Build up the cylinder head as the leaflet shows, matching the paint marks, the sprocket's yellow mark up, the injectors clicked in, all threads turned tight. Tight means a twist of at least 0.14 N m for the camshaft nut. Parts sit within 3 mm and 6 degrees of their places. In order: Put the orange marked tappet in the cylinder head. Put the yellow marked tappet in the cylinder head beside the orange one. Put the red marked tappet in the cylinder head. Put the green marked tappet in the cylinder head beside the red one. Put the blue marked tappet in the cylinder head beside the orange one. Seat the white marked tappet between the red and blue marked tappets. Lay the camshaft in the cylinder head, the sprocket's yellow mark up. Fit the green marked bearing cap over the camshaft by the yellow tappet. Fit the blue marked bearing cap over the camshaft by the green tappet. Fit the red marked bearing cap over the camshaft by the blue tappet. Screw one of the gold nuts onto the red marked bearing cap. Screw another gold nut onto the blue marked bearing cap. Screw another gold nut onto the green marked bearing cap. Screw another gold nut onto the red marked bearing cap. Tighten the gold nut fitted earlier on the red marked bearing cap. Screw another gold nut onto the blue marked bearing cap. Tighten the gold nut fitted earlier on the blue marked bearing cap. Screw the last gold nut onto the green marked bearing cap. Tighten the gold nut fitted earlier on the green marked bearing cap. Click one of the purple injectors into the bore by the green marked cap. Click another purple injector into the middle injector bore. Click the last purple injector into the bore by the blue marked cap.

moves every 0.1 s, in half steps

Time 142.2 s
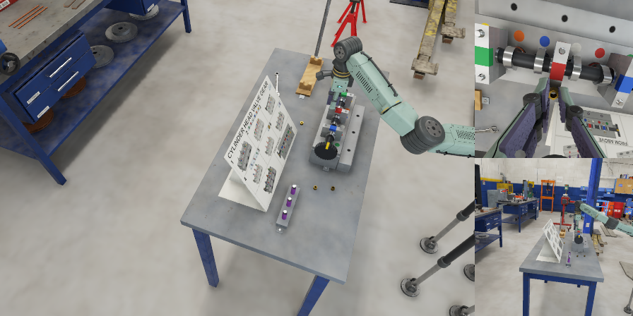C553 R586732491500600500471500404011e636701422

R500502500500608500500e498508501
R500502500500570500500
hold
R500502500500504500500
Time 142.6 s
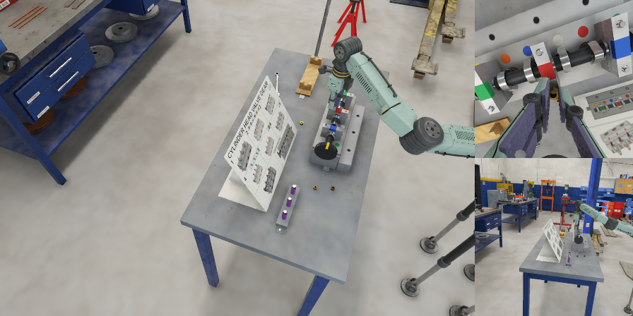C553 R586732491500600501435500424011e636702422

hold
hold
R500502500498498500510
hold
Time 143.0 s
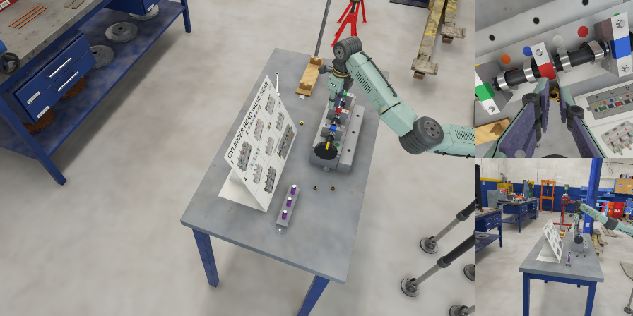C553 R586732491501600500434500424015e636702423

hold
hold
R500500500502492500500
R498498501502452500500
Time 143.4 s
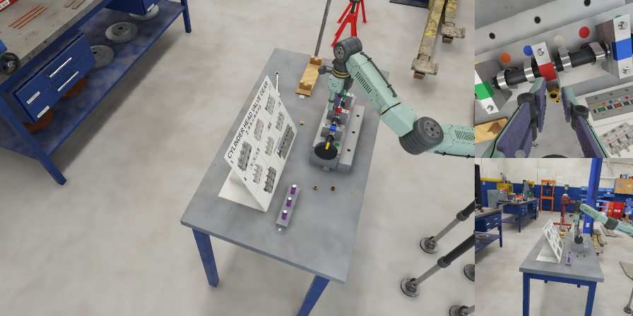C553 R586732491500600500439501421021e636702423

R496496501500410500500e501490502
R496496499500386500500
R499498498500382500500e505486497
R500500498500382500500
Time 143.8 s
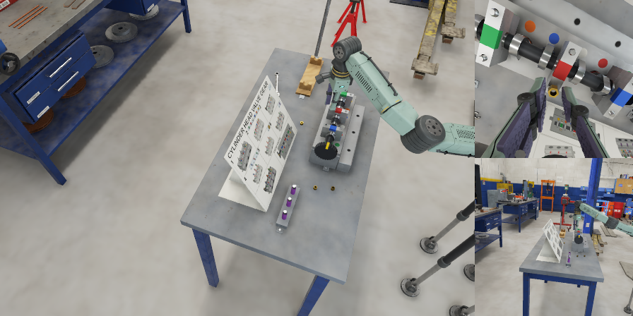C553 R586732491500600500516500401021e636700422

R502500499500382500500e505486495
R502500499500384500500
R502500499500384500500e505486495
R502500499500384500500
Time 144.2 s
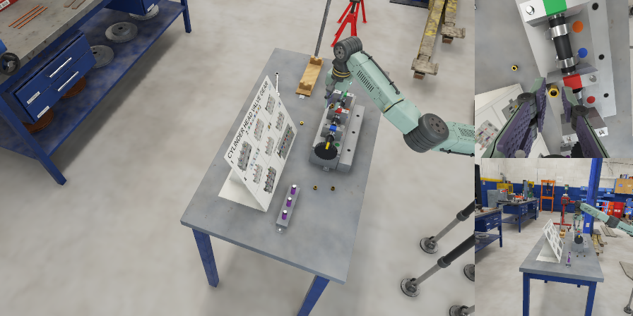C553 R586732491500600500579500439021e637697422

R502500499500382500500e507482496
R502500500500382500500
R504500501500386500500
R503500503500382500500e506484499
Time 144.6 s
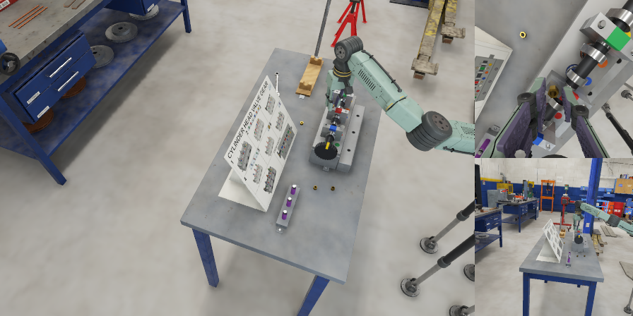C553 R587732491500600500598500520021e638695421

R501500502500384500500
R501498502500384500500e510480500
R500502502502384500500
R500500502502382500500e508480500
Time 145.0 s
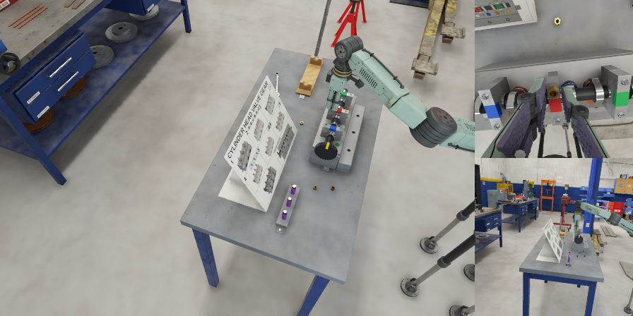C553 R587732491500600500539500592021e640691421

R501500502500384500500
R500498502500384500500
R500500502500386500500e499502504
R498500501500384500500
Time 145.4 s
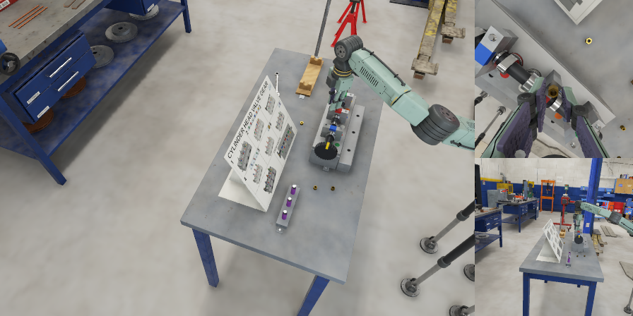C553 R587732492500600500456500590021e641689422

R498500501500384500500
R498500501500382500500e500500502
R498500501500390500486
R498500501500422500500
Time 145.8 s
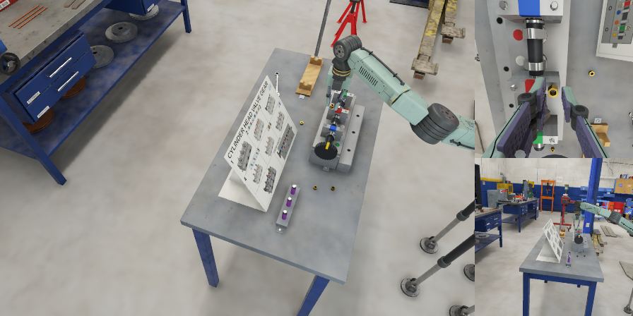C553 R586732492501600500405501530018e641688423

R500500500500460500500
R500500500501484502500
R498500501501504502500
R500500500500546500500
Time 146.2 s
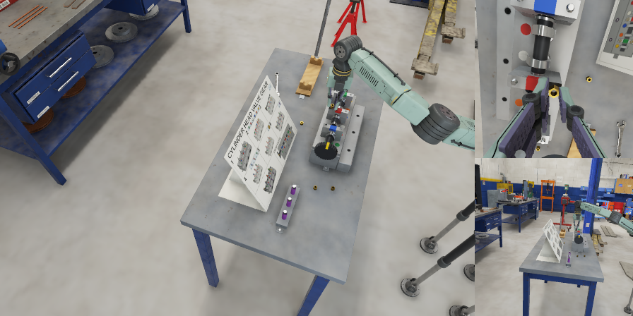C553 R586732492500600500403500524012e641688422

R500500500500588500500e494512501
R500500500500608500500
R500500500500614500500e494514499
R500500500500612500500
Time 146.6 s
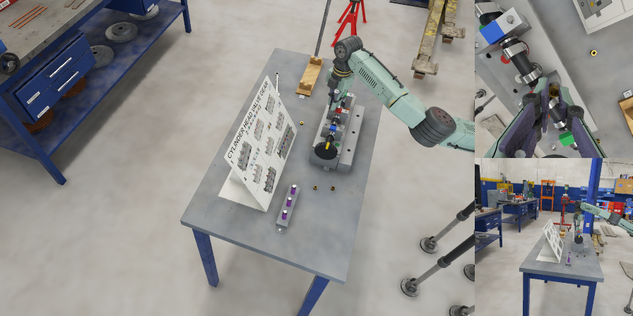C553 R587732492500600500447500585012e640691422

R500500500500614500500e495516497
R500500500500614500500
R500500500500612500500e494516499
R500500498500616500500
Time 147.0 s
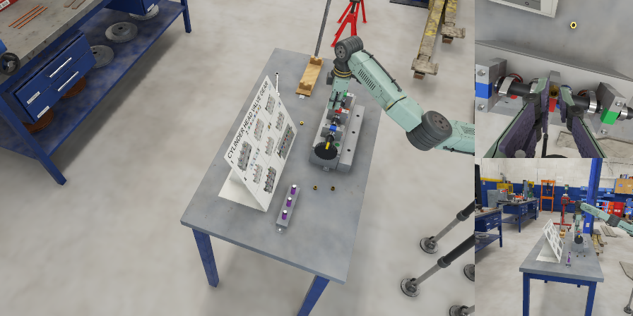C553 R587732491500600500526500597012e638695421

R498500500500616500500e496512499
R498500500500612500500
R498500500500610500500e496512499
R498500500500610500500
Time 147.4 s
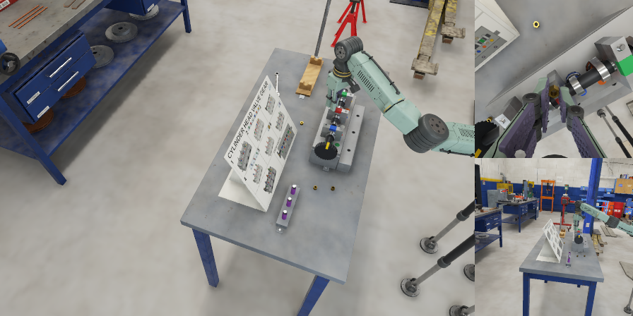C553 R587732491500600500589500546012e637698421

R498500500500610500500e495510503
R498500500500612500500
R498500500500610500500e498510501
R498500501500610500500
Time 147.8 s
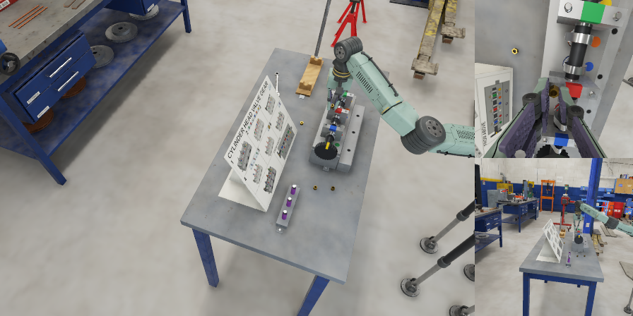C553 R586732491500600500594500466012e637700422

R498500501500612500500e504488499
R498500501500612500500e504484499
R498500501500612500500
R498500501500612500500e497508503
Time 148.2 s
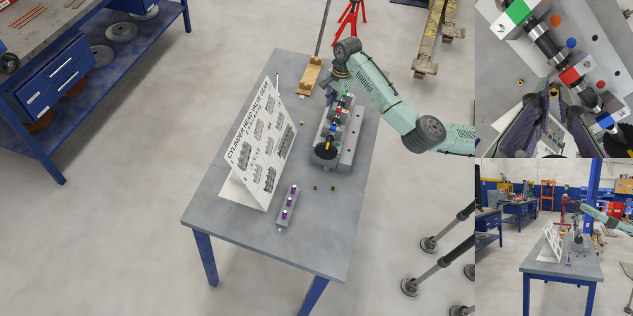C553 R586732491500600500539500408012e637700422

R500500502500610500500
R500500502500612500500e500502502
R500500502500612500500e504486501
R500500502500612500500
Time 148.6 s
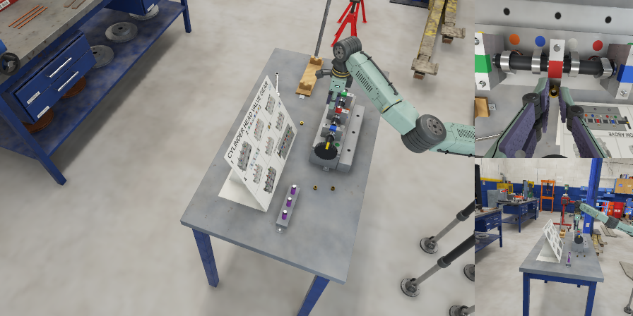C553 R586732491500600500468500405012e637699422

R500500502498602500500e499502504
R500500502500566500500
R500500500500526500500
hold
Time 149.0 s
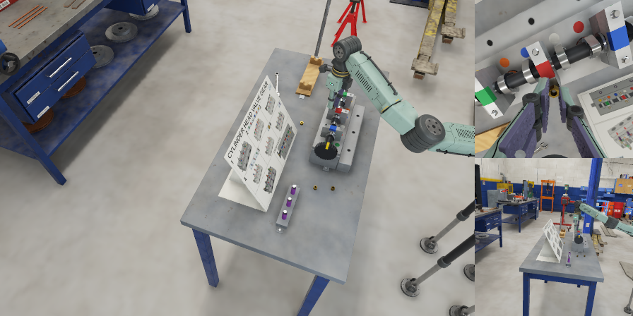C553 R586732492500600500427500431012e636700423

hold
R498500500500500500510
R498500500500500500509
hold
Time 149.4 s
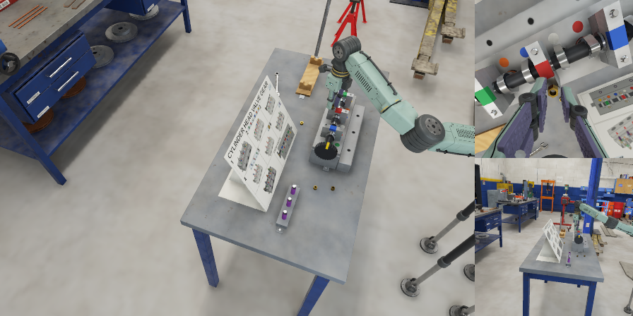C553 R586732492500600500427500431021e636700423

hold
R500500500500492500500
R500500500500452500500
R500500498500408500500e505488495
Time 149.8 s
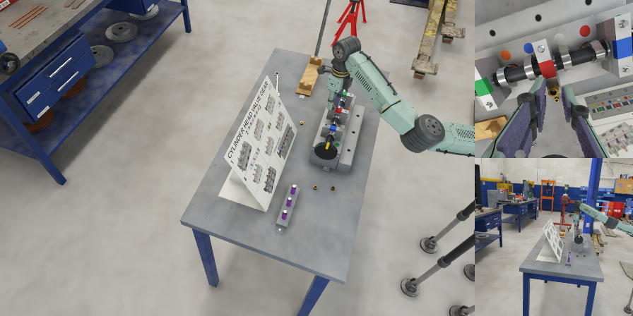C553 R586732492501600500446500416021e636700423

R500500498500388500500
R501498496500384500500e505486495
R500500498500386500500
R500500498500384500500e507484496
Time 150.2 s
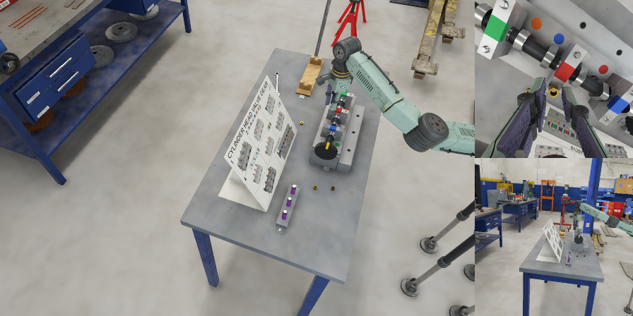C553 R586732491500600500528500404021e637697422

R502500499500384500500
R502498499500384500500e507484496
R502500499500382500500
R502500499500382500500e507482496
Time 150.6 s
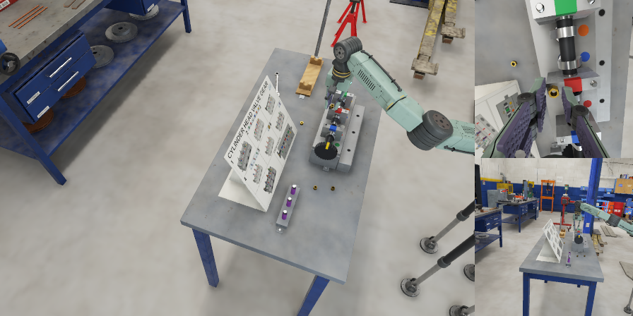C553 R586732491500600500586500448021e639694421

R502500499500382500500
R502500500500384500500e508480500
R503500503500386500500
R501498502500384500500e510478502
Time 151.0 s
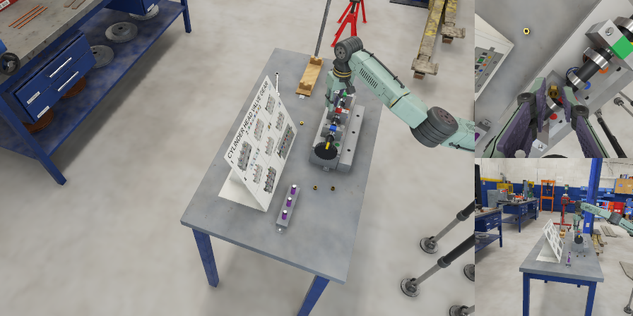C553 R587732491500600500591500541021e640690421

R501500502500384500500
R501500502500384500500e502500500
R501502502500384500500
R500500502500384500500
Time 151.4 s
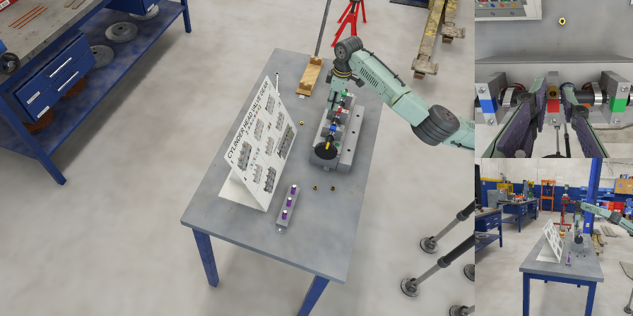C553 R587732491500600500528500596021e641689422

R500498502500382500500e500500502
R500500502500384500500
R498502501500384500500e498504501
R498500501500382502500
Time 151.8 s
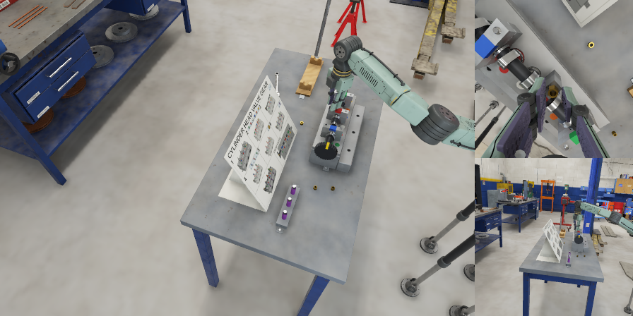C553 R587732492500600500446500584021e641689422

R498500501500384502500
R498500501500388500486e498506501
R498500501502424500500
R500500500502460500500
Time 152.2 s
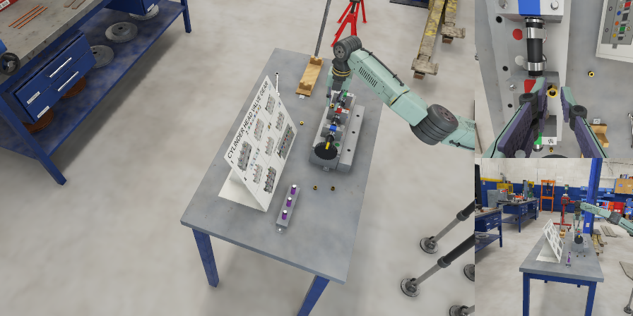C553 R586732492500600500405500532015e641689423

R500498498500484500500
R498498500500504500500
R500498500500548500500
R500498500500592500500
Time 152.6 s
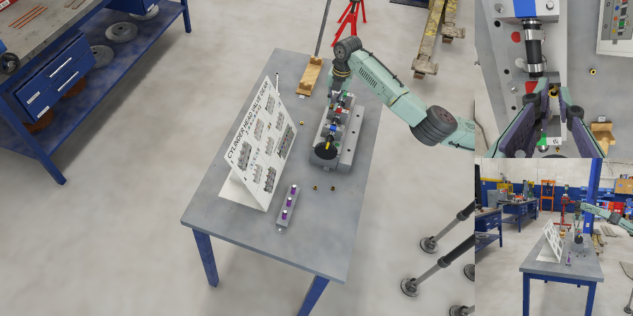C553 R587732492500600500413500550012e640690422

R500500500500614500500e492520500
R500500500500618500500
R500500498500622500500e495514497
R500500498500620500500
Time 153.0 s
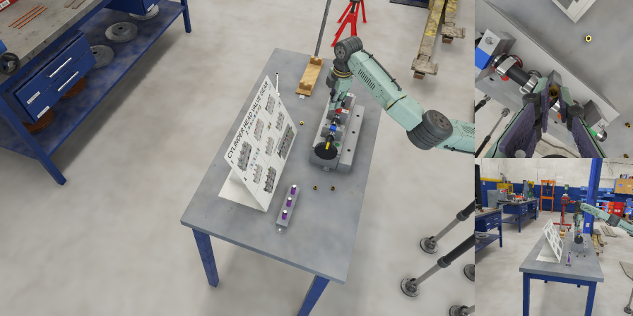C553 R587732491500600500481500598012e639694422

R500500498500622500500e497514497
R498498500500620500500
R498498500500620500500e496514499
R498498500500618500500
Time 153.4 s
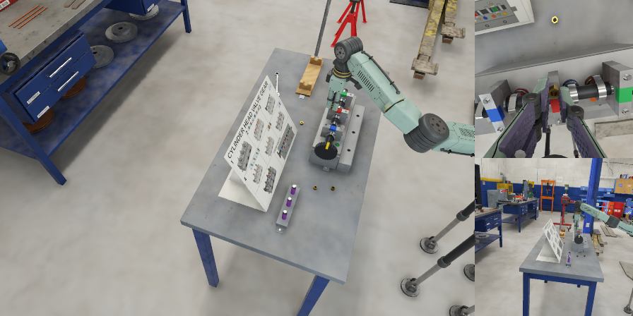C553 R587732491500600500564500577012e638697421

R498500500500620500500e496510501
R498500500502620500500
R498500500500620500500e498508500
R498500500500618500500
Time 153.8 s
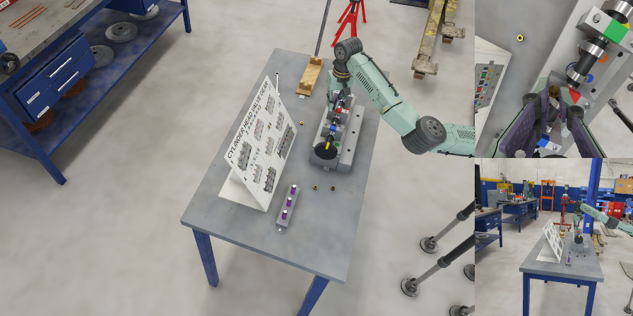C553 R586732491500600500600500500012e637700421

R498500501500616500500e502494500
R498500501500618500500e504488501
R498500501500620500500
R498500501500618500500e497508503
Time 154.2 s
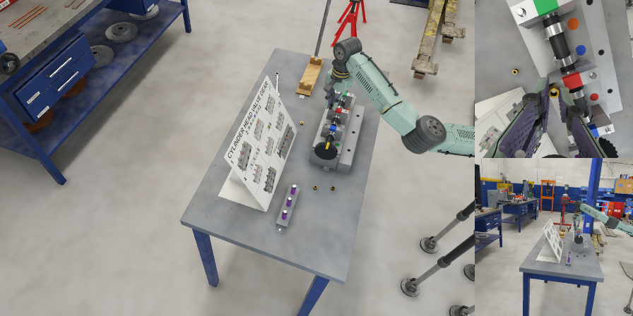C553 R586732491500600500565500424012e637700422

R500500502500618500500
R500500502500618500500e502494500
R500500502500620500500e504486501
R500500502500616500500
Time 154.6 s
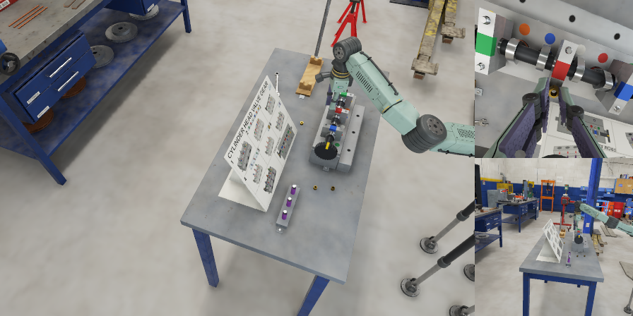C553 R586732491500600500483500401012e637699422

R500500502500618500500e497506503
R500498502500610500500
R500498502500572500500
hold
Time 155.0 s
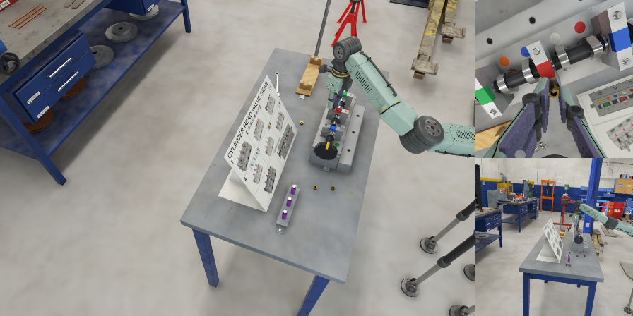C553 R586732492500600500428500431012e636701423

R500498500500504500500
hold
R498498500500500500510
R498498500500500500509
hold
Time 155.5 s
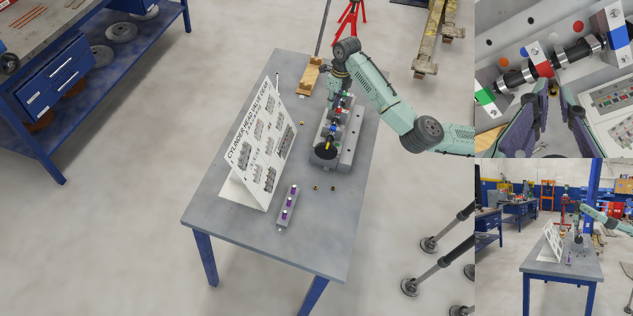C553 R586732492500600500427500431018e636701423

hold
R502502500500492500500
R500500498500452500500e503492497
R499500498500408500500
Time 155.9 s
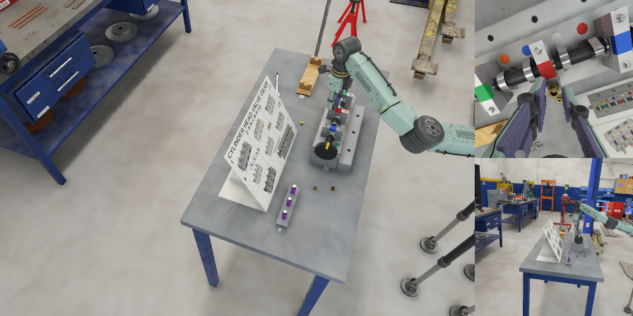C553 R586732492500600500438500421021e636700423

R499500498500388500500e505486497
R500502498500382500500
R501498496500386500500e505486495
R500498498500386500500
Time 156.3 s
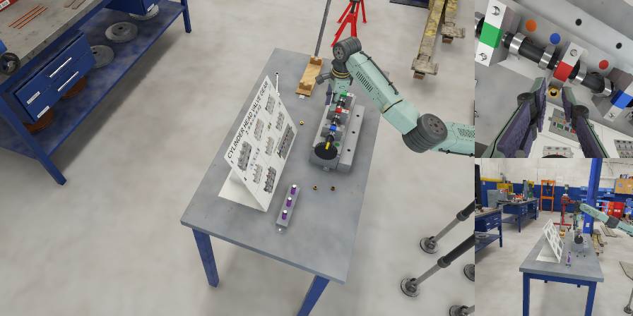C553 R586732491500600500507500400021e637698422

R502500499500384500500e505486495
R502502499500382500500
R502500499500384500500e507484496
R502500500500382500500
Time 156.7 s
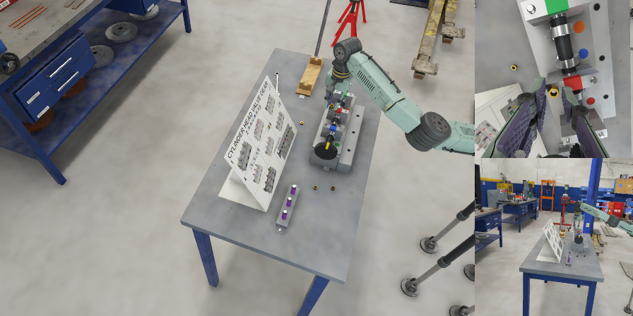C553 R586732491500600500580500440021e638695421

R502498499500384500500e507482497
R504498501500384500500
R502500500500386500500e511480496
R501502502500384500500
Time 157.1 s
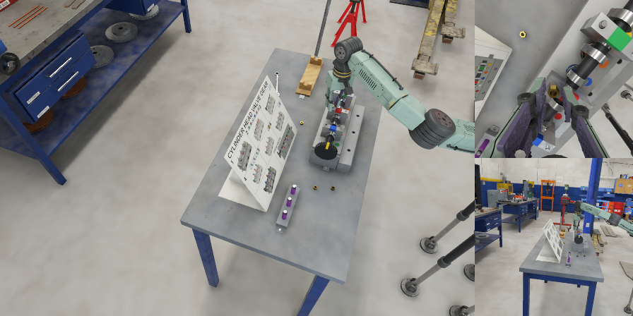C553 R587732491500600500595500531021e640691421

R502500500500382500500e510478500
R501500502500384500500
R501498502500382500500e500502500
R501500504500384500500
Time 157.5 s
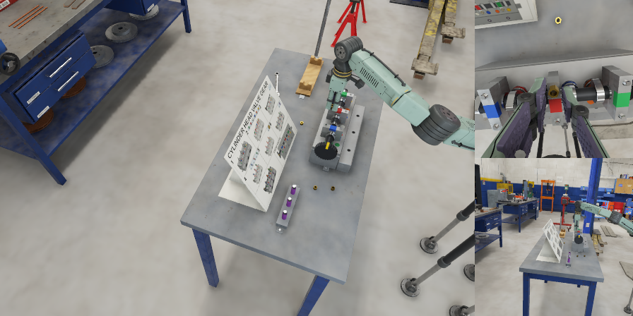C553 R587732491500600500538500592021e641689421

R500502502500384500500
R500500502500386502500e500500502
R498500501500384502500
R497500503502382500500
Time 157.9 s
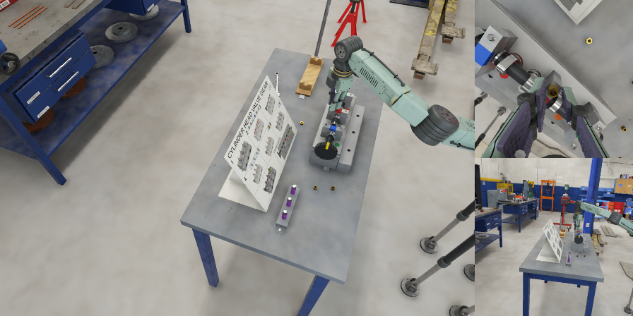C553 R587732492500600499455501590021e641689422

R498498501502382500500e500500502
R498500500500390500486
R498502500500420500500
R498500500500458500500
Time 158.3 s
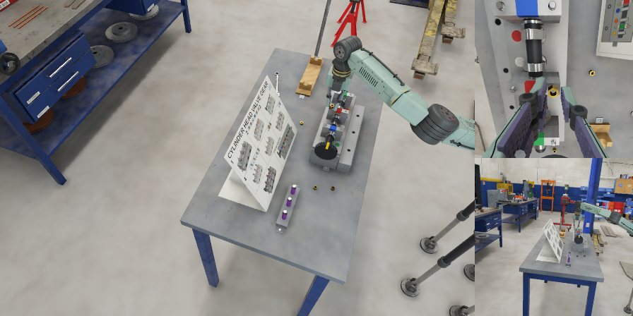C553 R586732492500600500408500539019e641689422

R500498500500484500500
R498498501500504500500
R500498502500550500500e501504496
R500500500502594500500
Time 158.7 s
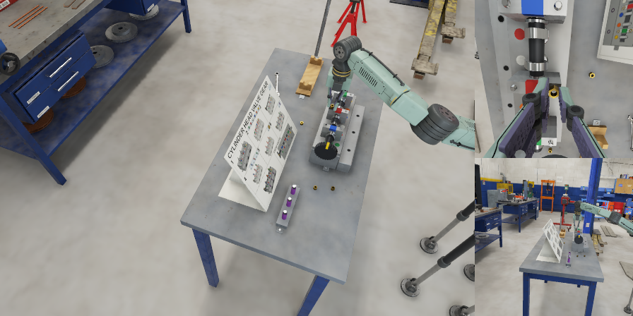C553 R586732492501600500406501534012e641689422

R500500500500614500500e493518496
R500500500500618500500
R500500500500620500500e495516497
R500500500500622500500
